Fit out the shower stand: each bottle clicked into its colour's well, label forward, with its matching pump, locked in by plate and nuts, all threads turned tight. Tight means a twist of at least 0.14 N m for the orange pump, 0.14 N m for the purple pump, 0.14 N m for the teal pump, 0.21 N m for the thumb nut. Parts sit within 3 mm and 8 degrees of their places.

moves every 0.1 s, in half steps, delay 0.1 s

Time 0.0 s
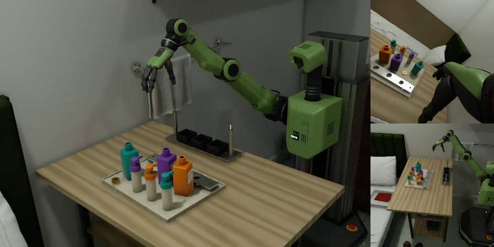C523 R476623619500600500424500435096t515488623i521606624m504606625r487607622e541622660

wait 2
Ri501500500r500489501
Ri502500500m501500500r500458494
Ri502500500m502500500r502437467
Rm502500500r503449447
Rr502478457
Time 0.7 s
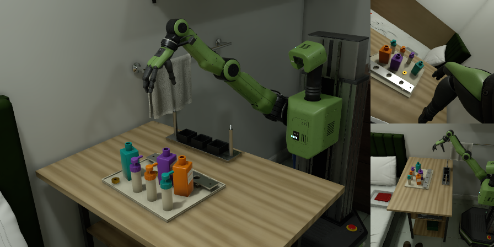C523 R476623619500600500424500435096t515488623i523605624m505606625r488563614e541622660

Rr501496479
Rr500499493
Rr500500495
B500500503
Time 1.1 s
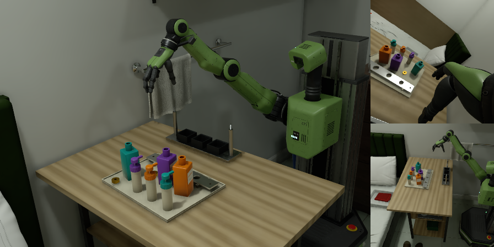C523 R476623619500600500424500435096t515488623i523606624m506606625r490539570e541622660

B500500510
B500500521
R501500497 B500500532
B500500542
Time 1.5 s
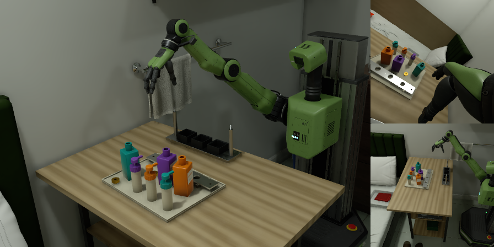C523 R477623615500600500425500433096t515488623i523606624m506606625r490540566e542622657

R501500497 B500500551
R501500497 B500500559
R503500497 B500500566
B500500572
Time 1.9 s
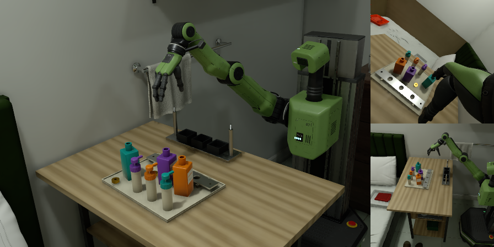C523 R486623592500600500435500424096t515488623i523606624m506606625r490540566e544622644

B500500578
B500500581
B500500584
B500500585
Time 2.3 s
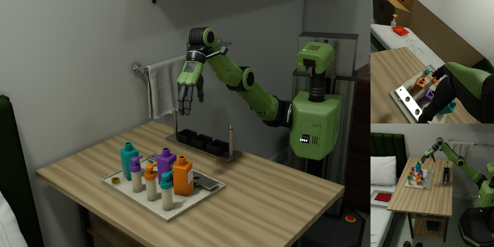C523 R506623560500600500454500411096t515488623i523606624m506606625r490540566e551622623

B500500585
R502500499 B500500582
B500500579
B500500574
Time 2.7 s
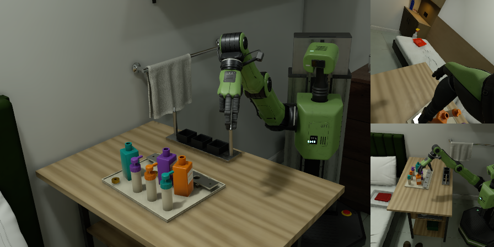C523 R535623531500600500476500403096t515488623i523606624m506606625r490540566e564622602

R500498500 B500500569
R498498501 B500500562
B500500554
B500500545
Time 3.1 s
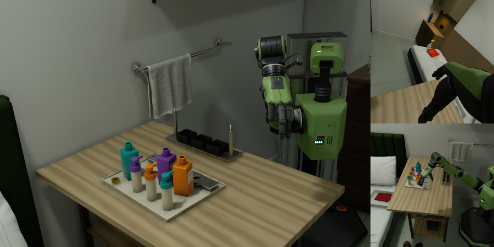C523 R564623512500600500496500400096t515488623i523606624m506606625r490540566e578622588

R498500501 B500500536
R498500501 B500500526
R498500501 B500500515
R496498501
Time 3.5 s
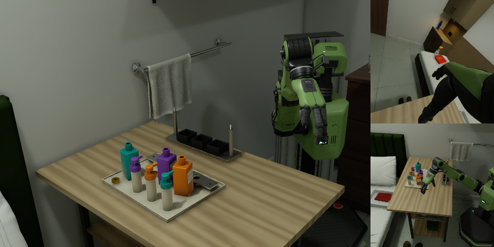C523 R581623505500600500507500400096t515488623i523606624m506606625r490540566e587622582

hold
hold
hold
hold
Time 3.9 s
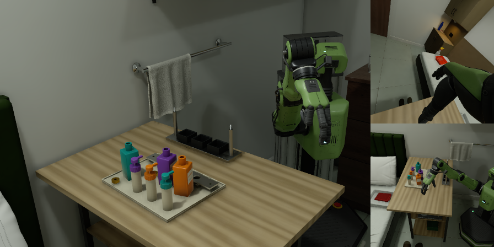C523 R582623504500600500508500400096t515488623i523606624m506606625r490540566e587622581

R500496500
R500486500e500488500
R500476500e500476500
R500464500e500464500
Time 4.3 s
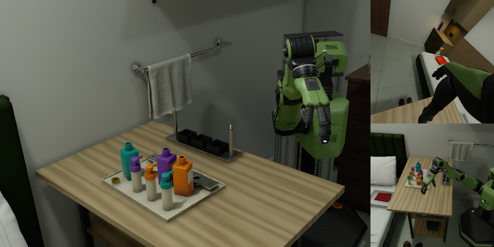C523 R582621504500600500508500400096t515488623i523606624m506606625r490540566e587621581

R500454500e501456502
R500446500e499450503
R502442499e500448504
R501444497e500450504
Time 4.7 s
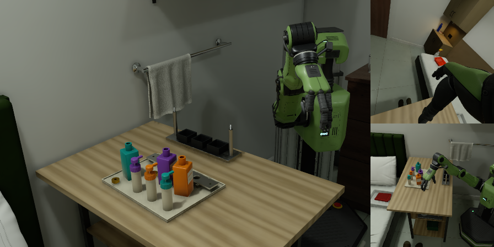C523 R582611505500600500508500400096t515488623i523606624m506606625r490540566e587613582

R501446497e501450502
R499450498e500452500
R499452498e500454500
R499450498e501452502
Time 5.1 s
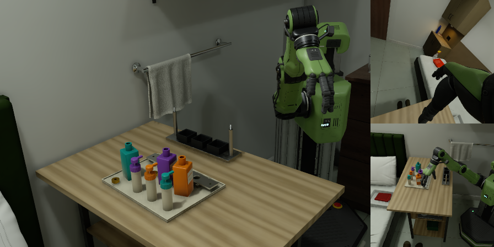C523 R582601505500600499508499400096t515488623i523606624m506606625r490540566e587602582

R499450498e501452502
R499450498e500452500
R499450498e500454500
R501452497e500454500
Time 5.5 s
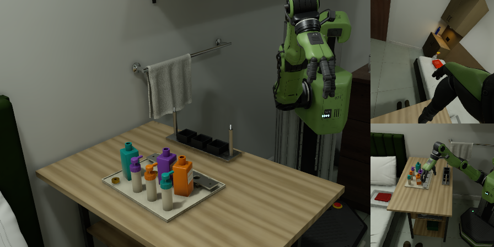C523 R582591505500600499508499400096t515488623i523606624m506606625r490540566e587592582

R501450497e500452500
R501448497e501452502
R499448498e501452502
R499450498e500454500
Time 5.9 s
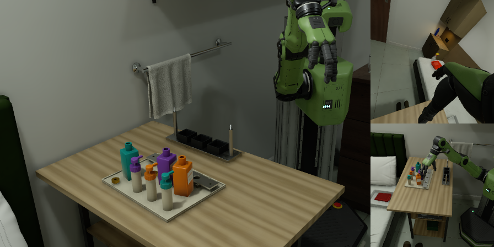C523 R582580505500600499508499400096t515488623i523606624m506606625r490540566e587582582

R499454498e500454500
R499460498e499458498
R499470498e500466496
R501482497e501480497
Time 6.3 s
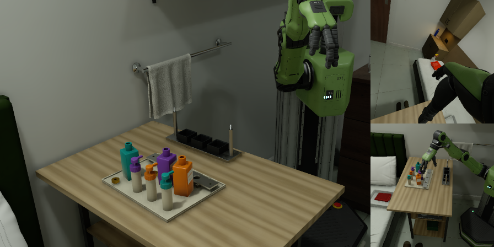C523 R582572505500600500508500400096t515488623i523606624m506606625r490540566e587572582

hold
hold
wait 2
R501496502
R500490500e500492500
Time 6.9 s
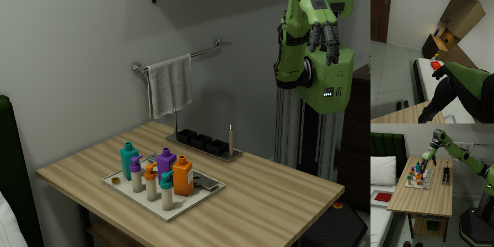C523 R582570504500600500508500400096t515488623i523606624m506606625r490540566e587570581

R500482500e500482500
R500470500e500472500
R500460500e500462500
R500450500e499452503
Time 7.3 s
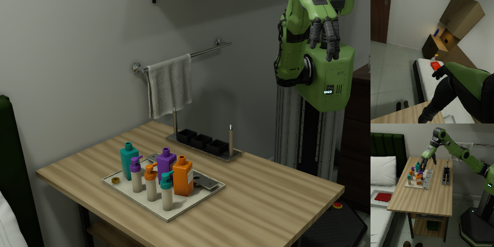C523 R582567504500600500508500400096t515488623i523606624m506606625r490540566e587567581

R500444500e500448504
R500442500e500448504
R500444500e500450504
R499450498e501452502
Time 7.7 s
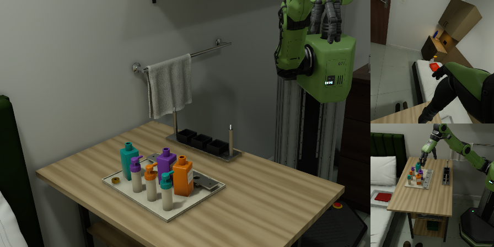C523 R582556505500600499508499400096t515488623i523606624m506606625r490540566e587556582

R501448497e501452502
R501450497e500452500
R501450497e500452500
R499450498e500452500
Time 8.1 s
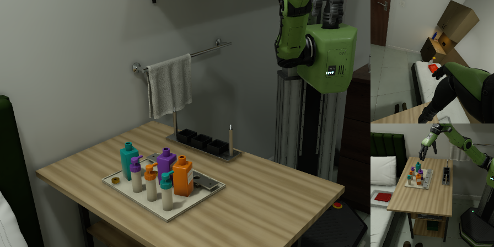C523 R582546505500600499508499400096t515488623i523606624m506606625r490540566e587546582

R499450498e500452500
R499450498e500454500
R499450498e500454500
R499450498e500452500
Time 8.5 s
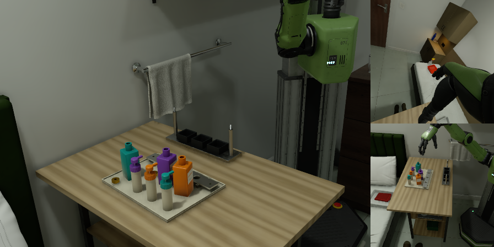C523 R582536505500600499508499400096t515488623i523606624m506606625r490540566e587536582

R499450498e501452502
R501448497e501452502
R501448497e501452502
R501454497e500454500
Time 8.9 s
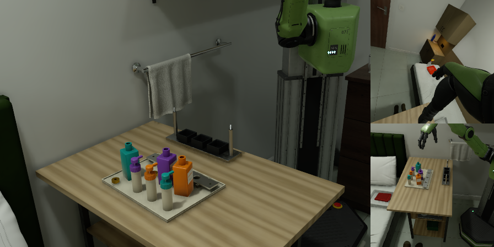C523 R582526505500600499508499400096t515488623i523606624m506606625r490540566e587526582

R499464498e500460496
R499476498e500472496
R499488498
hold
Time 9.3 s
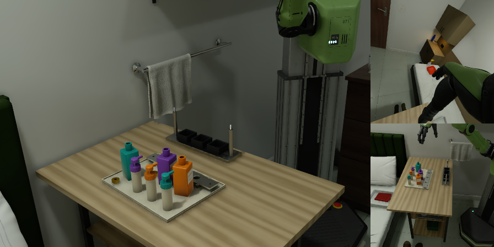C523 R582518504500600500508500400096t515488623i523606624m506606625r490540566e587518581

R501498502
hold
hold
R488514498505506496500t500502501i500497501m500498500
